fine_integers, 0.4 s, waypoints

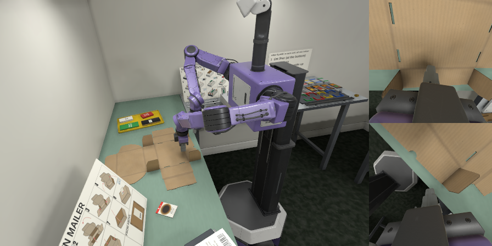R 342 -155 854, 8 -2 -100, 87 -48 8, 0. L 444 -17 835, 1 -14 -99, -3 -99 14, 0. Base. Camera 554 898 1555, -12 -85 -51, -98 18 -7
34229,-15538,85441,26578,15647,897,0,44413,-1733,83516,29986,-496,203,0,0,0,0

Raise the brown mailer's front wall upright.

33700,-18013,85196,21384,22500,577,0,50378,-4156,83371,27967,-10602,1332,0,0,0,4
